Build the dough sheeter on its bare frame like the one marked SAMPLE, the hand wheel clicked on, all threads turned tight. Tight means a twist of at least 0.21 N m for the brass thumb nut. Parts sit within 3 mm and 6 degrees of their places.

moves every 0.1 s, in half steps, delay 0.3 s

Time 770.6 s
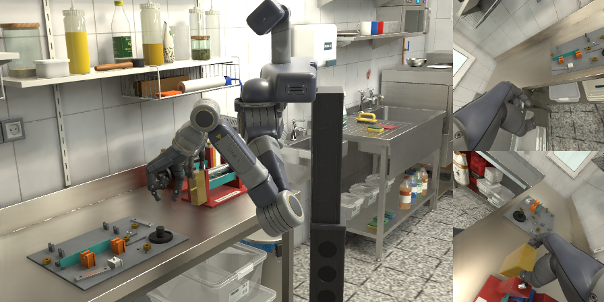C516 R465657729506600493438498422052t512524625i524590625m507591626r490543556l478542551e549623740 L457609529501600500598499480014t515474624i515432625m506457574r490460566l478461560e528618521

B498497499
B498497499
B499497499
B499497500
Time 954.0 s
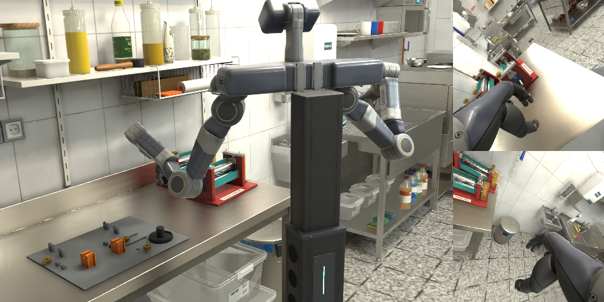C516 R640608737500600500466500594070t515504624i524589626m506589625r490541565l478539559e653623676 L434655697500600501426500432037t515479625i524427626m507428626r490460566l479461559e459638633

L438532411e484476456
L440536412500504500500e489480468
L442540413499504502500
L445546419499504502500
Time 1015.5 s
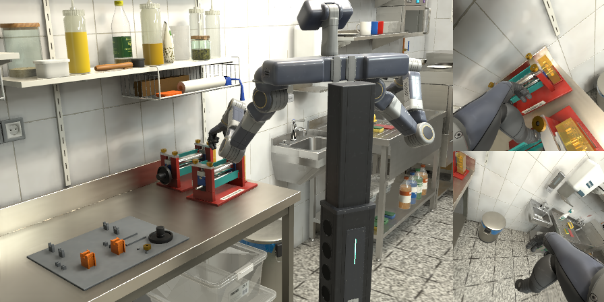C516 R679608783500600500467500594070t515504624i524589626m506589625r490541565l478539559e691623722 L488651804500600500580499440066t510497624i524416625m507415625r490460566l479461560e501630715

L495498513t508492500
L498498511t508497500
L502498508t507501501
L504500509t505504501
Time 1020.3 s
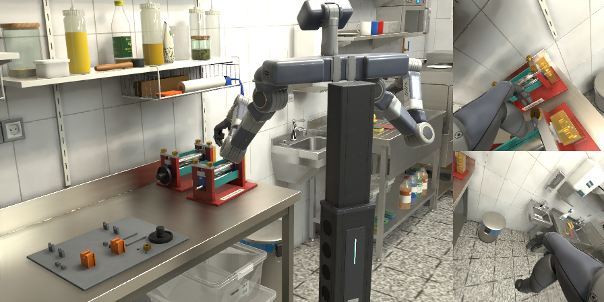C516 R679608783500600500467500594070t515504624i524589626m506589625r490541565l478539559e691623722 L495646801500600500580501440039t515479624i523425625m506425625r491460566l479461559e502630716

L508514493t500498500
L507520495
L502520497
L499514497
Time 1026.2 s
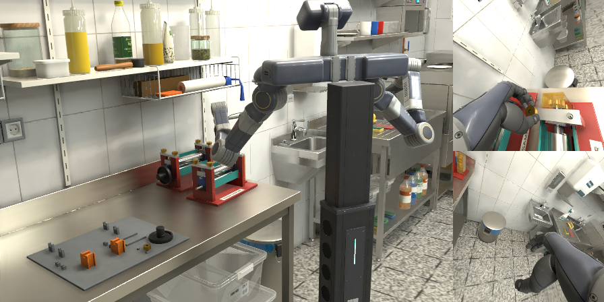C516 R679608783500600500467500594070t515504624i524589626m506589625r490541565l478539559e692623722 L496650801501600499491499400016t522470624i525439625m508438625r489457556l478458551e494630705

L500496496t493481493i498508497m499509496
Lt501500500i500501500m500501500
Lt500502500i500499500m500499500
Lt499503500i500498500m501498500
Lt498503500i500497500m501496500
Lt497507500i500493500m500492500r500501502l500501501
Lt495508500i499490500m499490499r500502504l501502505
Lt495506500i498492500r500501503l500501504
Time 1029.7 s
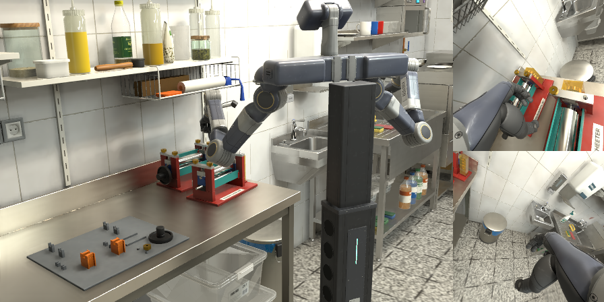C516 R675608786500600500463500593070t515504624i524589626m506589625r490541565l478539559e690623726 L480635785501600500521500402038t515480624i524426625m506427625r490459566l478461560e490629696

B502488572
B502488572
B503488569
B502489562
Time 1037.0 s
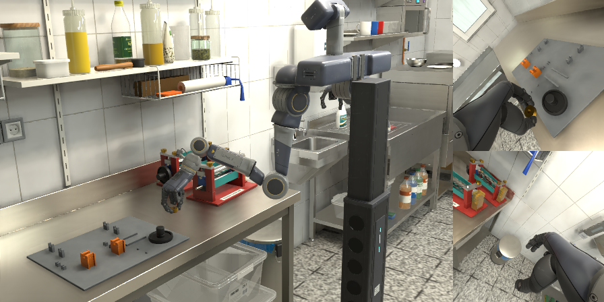C516 R625608820500600500424500565070t515504624i524589626m506589625r490541565l478539559e666623774 L448664654500600500580500560019t514471624i524438625m507436625r490459558l478459553e539646651

L559474590501506498500r500499499e485498503
L558476591501506498500
L554476587501506498500
L541482568
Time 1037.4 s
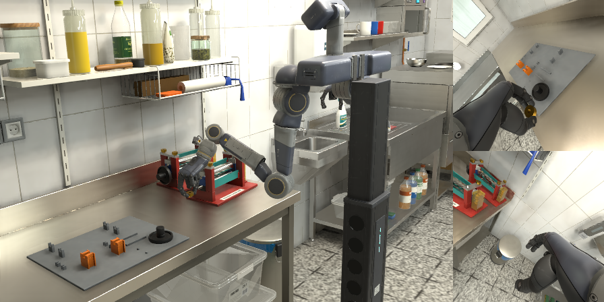C516 R625608820500600500424500565070t515504624i524589626m506589625r490541565l478539559e666623774 L462657673500600500583501556018t514471624i525438625m506436625r490458556l478458551e542647654

L528488544500502500500
L519490534500502500500e487498518
L519490534501504498500t502484495i498508498m500510496e507502536
L520492533e522506550
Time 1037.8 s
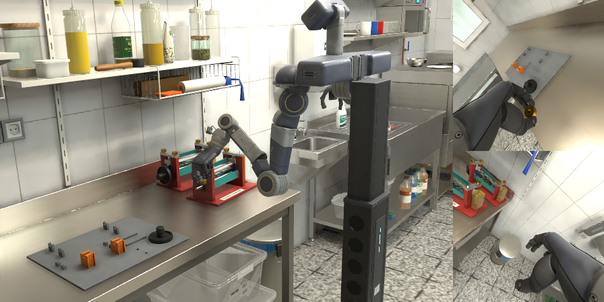C516 R625608820500600500424500565070t515504624i524589626m506589625r490541565l478539559e666623774 L473652691500600500585500553018t514471624i525438625m506436625r490457556l478458551e536646655

L522494534500502500500e528506551
L521492535500502500500m499509496e527502548
L521492535500502500500e526500547
L521492535500504500500e527498546
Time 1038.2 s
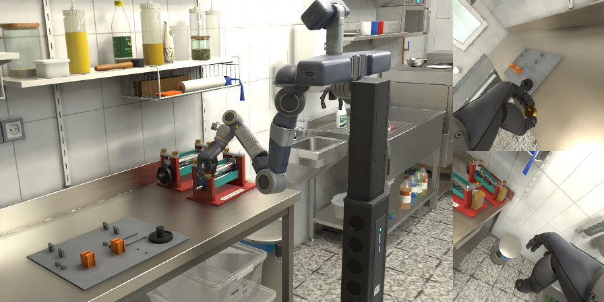C516 R625608820500600500424500565070t515504624i524589626m506589625r490541565l478539559e666623774 L477650699500600500586500551019t514471624i524438625m507436625r490457556l478458551e537646663

L521492535e526498543
L527488546502504501500e527492548
L536486562e533488559
L542486575500504500500e535482567
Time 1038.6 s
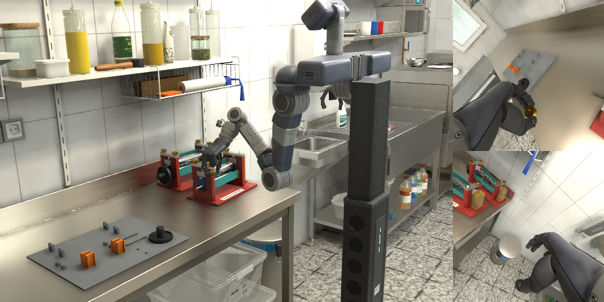C516 R625608820500600500424500565070t515504624i524589626m506589625r490541565l478539559e666623774 L482649707500600499587500550019t514471624i524438626m506436625r490457556l478458551e543646673

L547486585500506500500e538478570
L550484594500506500500e536472569
L548484597500506500500e531468566
L546484596t503481495i498510497m500510496e536462565
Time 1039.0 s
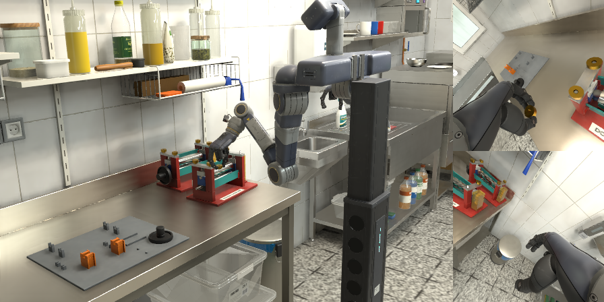C516 R625608820500600500424500565070t515504624i524589626m506589625r490541565l478539559e666623774 L489646720500600500588500548019t514471624i524438626m506436625r490457556l478458551e550644685

L544486595503504499500t503479493i498511496m500511495e547454567
L543488597503506499500t503476492i498512496m500512495e556446567
L540490598500506500500t503475492e557436565
L538490601500504500500e551428564
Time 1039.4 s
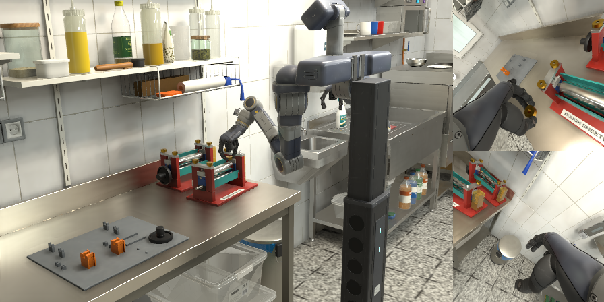C516 R625608820500600500424500565070t515504624i524589626m506589625r490541565l478539559e666623774 L500643741500600499590501545019t514471624i524438626m506436625r490457556l478458551e558637699

L536494602502504501500t503476492e530426559
L530498600502504501500e506432554
L515504597t503478492i498511496
L503510587t503479493i498510496
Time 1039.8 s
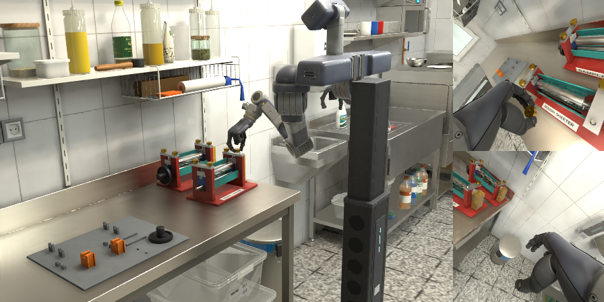C516 R625608820500600500424500565070t515504624i524589626m506589625r490541565l478539559e666623774 L509641764500600499591500541018t514471624i524438625m507436625r490457556l478458551e569623714

L494522554m499511495
L490528524m499511496
L493518505
L498504496t503484495i498508498m500509497
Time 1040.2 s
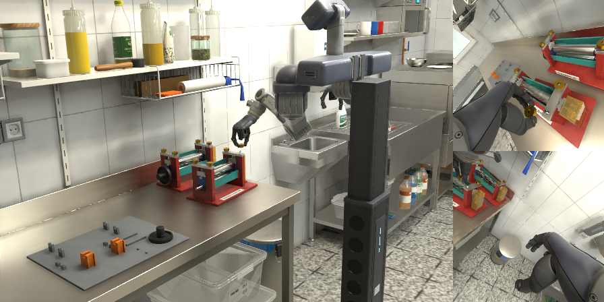C516 R625608820500600500424500565070t515504624i524589626m506589625r490541565l478539559e666623774 L513642785500600499592501540018t514471624i524439625m507437625r490457556l478458551e567609725

hold
hold
hold
hold
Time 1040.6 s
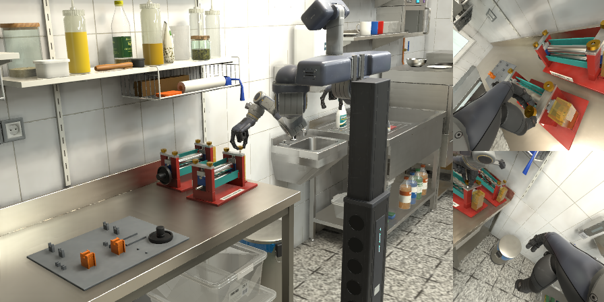C516 R625608820500600500424500565070t515504624i524589626m506589625r490541565l478539559e667623774 L512646789500600500592500540019t515471624i524438625m506437625r490457556l478458551e564607726

L497498494
L497498494
hold
Lt501484495
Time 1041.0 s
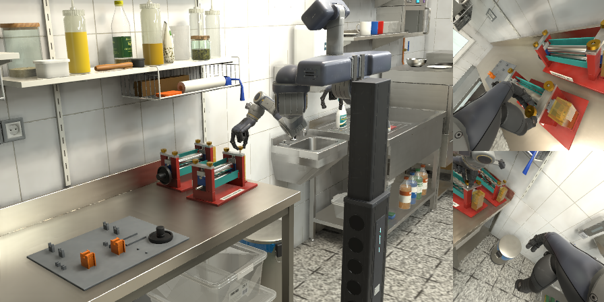C516 R625608820500600500424500565070t515504624i524589626m506589625r490541565l478539559e666623774 L512646789500600500592500540019t515471624i524438626m506437625r490457556l478458551e564607726

hold
hold
L502500497499502502500
L504504498498502508500
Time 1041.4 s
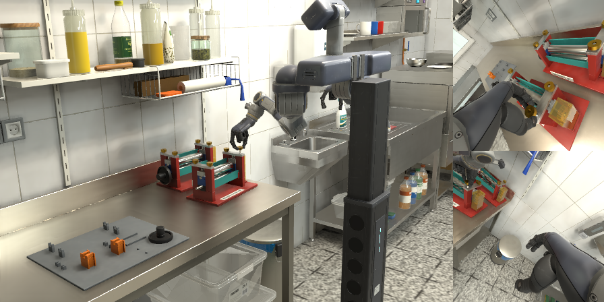C516 R625608820500600500424500565070t515504624i524589626m506589625r490541565l478539559e666623774 L512646789500600500592500540019t515471624i524438626m506437625r490457556l478458551e564607726

L505508499
L503508499498500503500
L499508497
L500510496
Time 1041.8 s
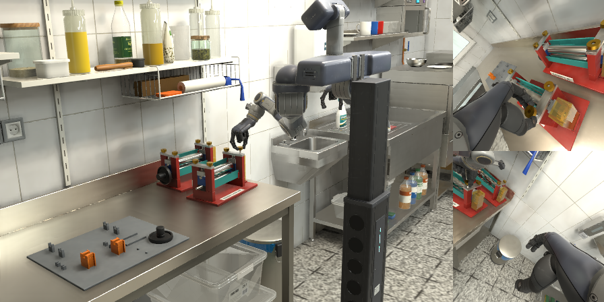C516 R625608820500600500424500565070t515504624i524589626m506589625r490541565l478539559e666623774 L512646789497600499592503539019t515472624i524438625m506437625r490457556l478458551e564608726

L500508496
hold
Lt502482495i499509497m499510496
Lt502483495
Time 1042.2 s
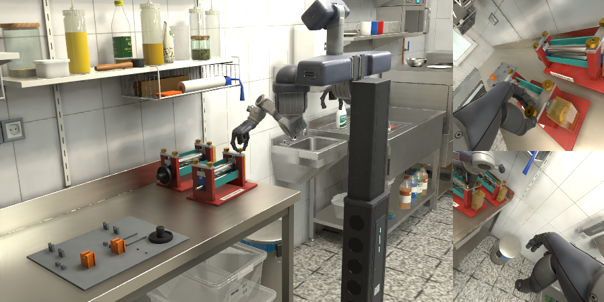C516 R625608820500600500424500565070t515504624i524589626m506589625r490541565l478539559e666623774 L512649789496600498592505539019t515471624i524438625m506436625r490457556l478458551e564608726

hold
Li498508497
hold
L502498497
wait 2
L502498497501500498500t501487497i499507498m500507497
Lt500496499i500502499m500502499
L502498497502500497500t500501500i500499500m500499500
Lt500502500i500498500m500498500
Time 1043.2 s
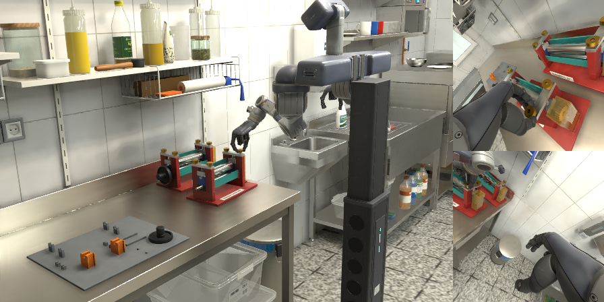C516 R625608820500600500424500565070t515504624i524589626m506589625r490541565l478539559e666623774 L512649789496600498592504539019t515471624i523438625m506436626r490457556l478458551e564608726

L500498496502500497500t500504500i500497500m500497500
Lt500505500i500495500m500495500r500500501
L500498496501500498500t500512500i500486499m500487499r500503503l500501501
L497498494501500498500t501516500i500482500m500483499r500502506l501502505
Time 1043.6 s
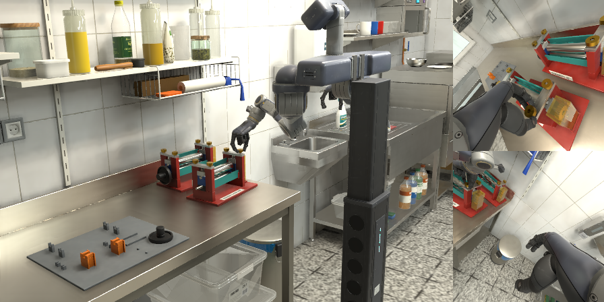C516 R625608820500600500424500565070t515504624i524589626m506589625r490541565l478539559e666623774 L512649789498600499592502539023t514473624i524436626m506434626r490457556l478458551e564608726

L486500476m500487499r500501504
L475502463r500500506
L470502464l500500505
L468500475r500500504
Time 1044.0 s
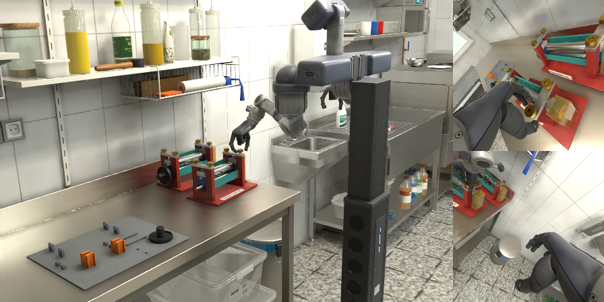C516 R625608820500600500424500565070t515504624i524589626m506589625r490541565l478539559e667623774 L512649789500600500592500539046t514483624i524423625m506422625r490460559l478460552e564609726

L470500485l500501502
L467500493t500494501l500500501
L468498500t503492501r500500501
L470498508t507490501
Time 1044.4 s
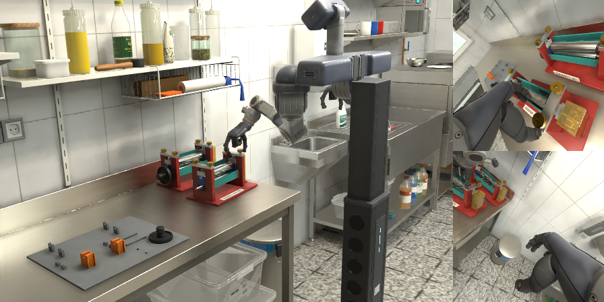C516 R625608820500600500424500565070t515504624i524589626m506589625r490541565l478539559e667623774 L507650783500600500592500539065t515496624i524416625m506415625r490460565l479461559e564614723

L477498516t511488501
L490498524t516489501
L506500526t516496501
L519502523t512502501
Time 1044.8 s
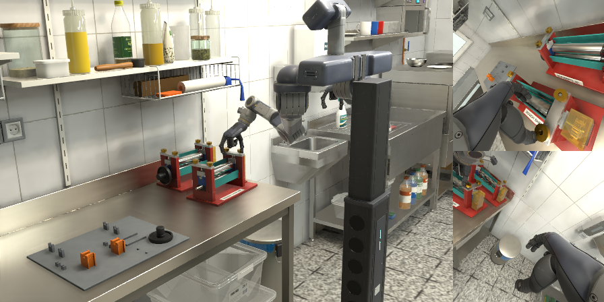C516 R626608820500600500424500565070t515504624i524589626m506589625r490541565l478539559e666623774 L502650782500600499593500538065t504496623i524416625m506415625r490460566l478461560e561613723

L526500511t507506501
L530498501t502508501
L525498489t499507500e520502498
L520498482t496508500
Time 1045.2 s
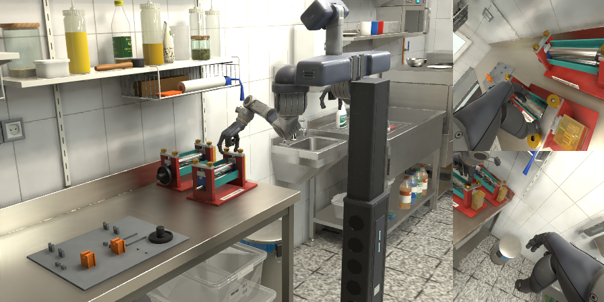C516 R624608821500600500424500565070t515504624i524589626m506589625r490541565l478539559e666623774 L501650787500600500592500539050t520481624i524416625m506415625r490460566l478461560e558609726

L511498477t494508500
L502500473t489505500
L493500473t487501500
L485500475t489496500
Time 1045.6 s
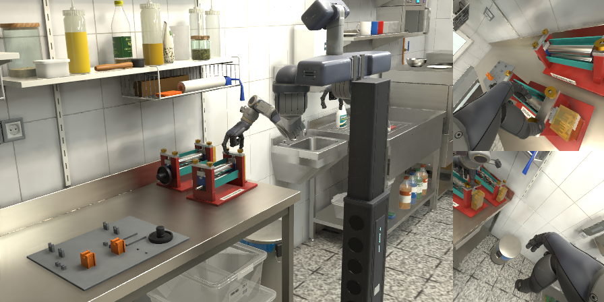C516 R625608820500600500424500565070t515504624i524589626m506589625r490541565l478539559e667623774 L506650787500600500592500539058t527489624i524416625m506415625r490460566l478461560e562610725

L476500481500500500500t489491500
L469498489t493488500
L469498501t498487500
L475500511t503487500
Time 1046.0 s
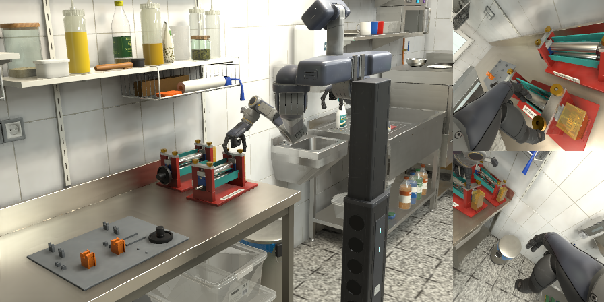C516 R626608820500600500424500565070t515504624i524589626m506589625r490541565l478539559e667623774 L506650783500600500592500539070t517501624i524416625m506415625r490460566l478461560e564613723

L485498517t507490501
L497498521t510494501
L509498521t511500501
L517500519t511505501
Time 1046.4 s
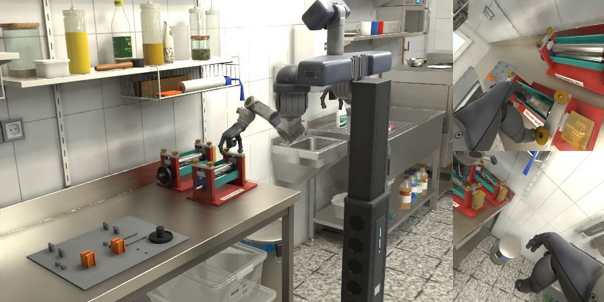C516 R625608820500600500424500565070t515504624i524589626m506589625r490541565l478539559e666623774 L501650782501600500592500539059t504490623i524416625m506415625r490460566l478461560e561612724

L523500511t509510501
L529502503t505514501
L529502494t500516501
L525502485t495516501
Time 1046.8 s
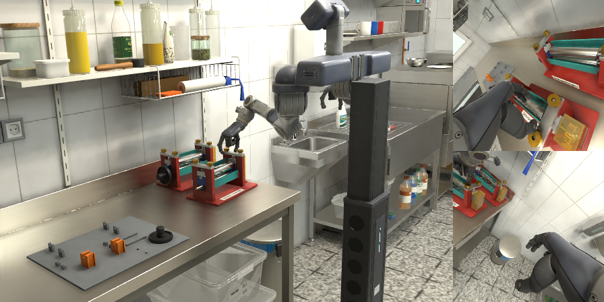C516 R625608820500600500424500565070t515504624i524589626m506589625r490541565l478539559e666623774 L501650787500600500592500539047t515477623i524416625m506415625r490460566l478461560e559609726

L516500477t493513500
L505500471t491508500
L491498472t490503500
L484500477t490498500
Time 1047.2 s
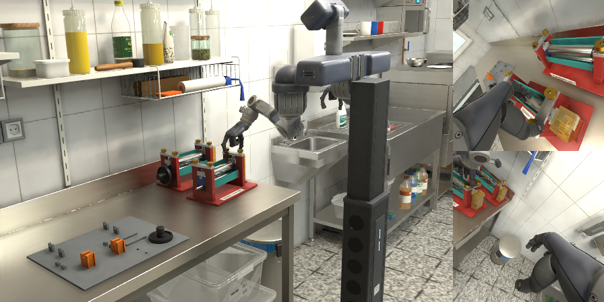C516 R625608821500600500424500565070t515504624i524589626m506589625r490541565l478539559e667623774 L505650787500600500592500539060t525491624i524416625m506415625r490460566l478461560e562610725

L477500484t492493500
L474500494t495490500
L473500503t499488500
L476498509t504488501
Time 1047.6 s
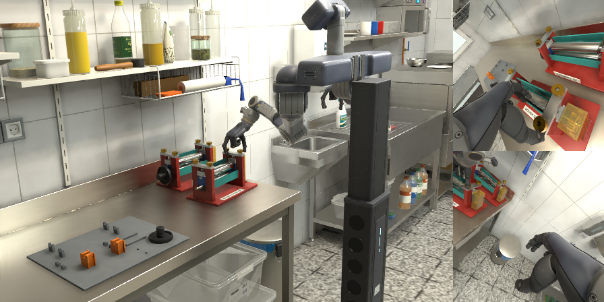C516 R625608820500600500424500565070t515504624i524589626m506589625r490541565l478539559e667623774 L505650783500600500592500539072t515503624i524416625m506415625r490460566l478461560e563614723

L484498516t509488501
L494498522t513491501
L507500525t514497501
L517500522t514503501
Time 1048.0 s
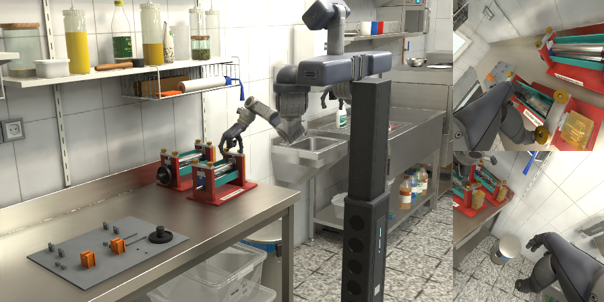C516 R625608820500600500424500565070t515504624i524589626m506589625r490541565l478539559e666623774 L501650782501600499592500538063t503494623i524416625m506415625r490460566l478461560e560613724

L525500512t510508502
L529500503t506512501
L527500493t500513501
L523500484t496513500e523508492
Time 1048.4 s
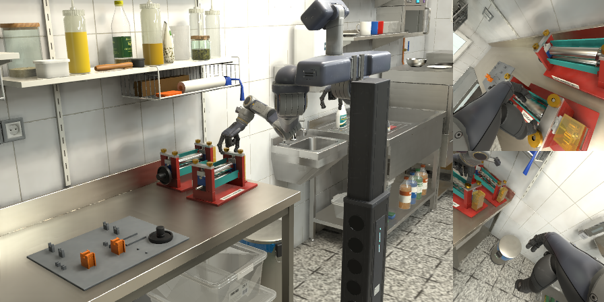C516 R625608820500600500424500565070t515504624i524589626m506589625r490541565l478539559e666623774 L501650787500600500592500539048t516479623i524416625m506415625r490460566l478461560e558609726

L514500476t494511500
L504500472t492507500
L493500473t491502500
L484500477t490497500
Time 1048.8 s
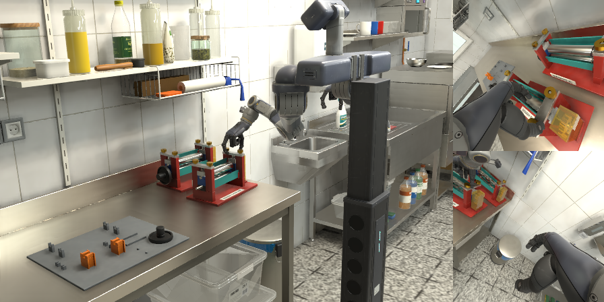C516 R625608821500600500424500565070t515504624i524589626m506589625r490541565l478539559e667623774 L506650787500600500592500539059t526490624i524416625m506415625r490460566l478461560e562610725

L477500484t490493500
L471500490t492490500
L470500499t497488500
L474498508t503487501
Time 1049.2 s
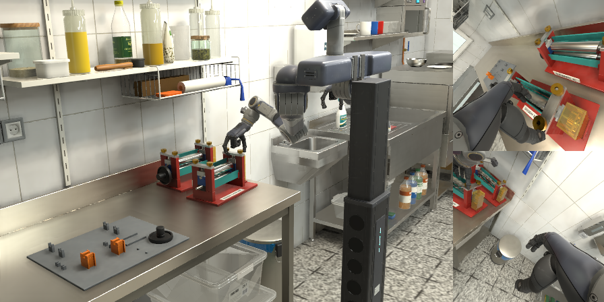C516 R625608820500600500424500565070t515504624i524589626m506589625r490541565l478539559e667623774 L506650783501600500592499539071t518502624i524416625m506415625r490460566l478461560e564614723

L483498518t508488501
L494498522t511491501
L508500523t513497501
L518500520t512503501
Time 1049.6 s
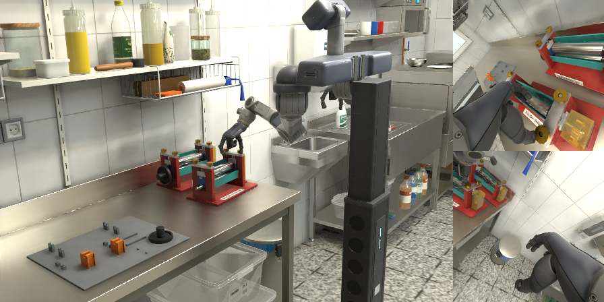C516 R625608820500600500424500565070t515504624i524589626m506589625r490541565l478539559e667623774 L501650782501600500592500539063t504493623i524416625m506415625r490460566l478461560e561613724

L525500512t510508501
L529500503t506513501
L527500493t500515501
L524500486t495516501
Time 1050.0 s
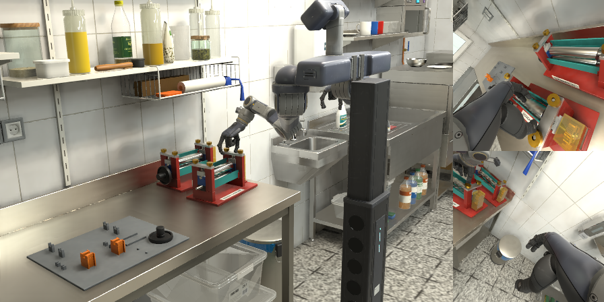C516 R625608820500600500424500565070t515504624i524589626m506589625r490541565l478539559e666623774 L501650787500600500592500539047t515477623i524416625m506415625r490460566l478461560e559609726

L515500486t493513500
Lt491509500
Lt490503500
Lt494498500
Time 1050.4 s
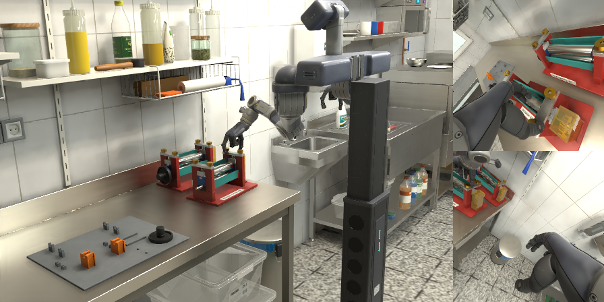C516 R625608821500600500424500565070t515504624i524589626m506589625r490541565l478539559e667623774 L506650787500600500592500539059t525489624i524416625m506415625r490460566l478461560e562610725

Lt498494500
Lt500493500
Lt500492500
L498498496t500491500
